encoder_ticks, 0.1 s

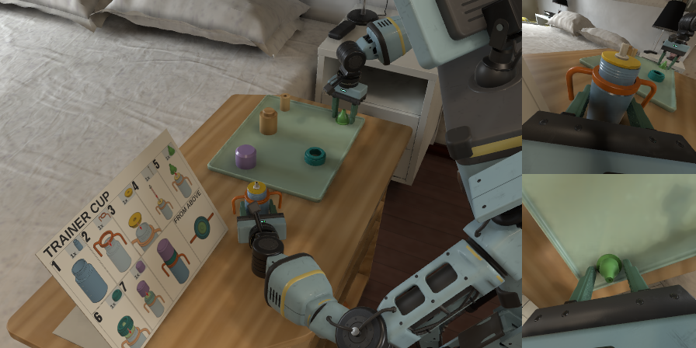R joints 94 88 -90 110 81 -69 -42, 374 -501 25, 0 0 -100, 91 -42 1, 50. L joints 71 27 -68 80 133 -24 94, 564 -30 48, 28 -94 -18, -96 -29 0, 59. Torso joints 409. Base. Camera 383 963 996, 13 -76 -64, -99 -17 0
3113,3053,1028,3296,2971,1261,1571,50,2854,2351,1273,2962,3564,1770,3115,59,409,0,0,2048

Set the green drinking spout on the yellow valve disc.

3113,3051,1029,3295,2971,1260,1571,27,2854,2350,1274,2960,3564,1770,3114,49,409,0,0,2048
